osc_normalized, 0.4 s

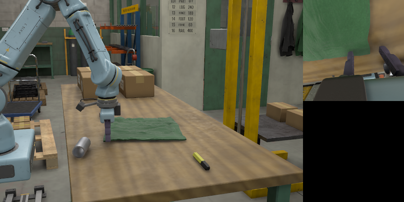R 439 -79 27, 1 4 -100, -16 -99 -4, 57. Base. Camera 285 -1154 369, 27 94 -21, 96 -27 0

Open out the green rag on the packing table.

[0.003, 0.002, -0.076, 0.000, 0.000, 0.000, -0.16, 0.000, 0.000, 0.000]
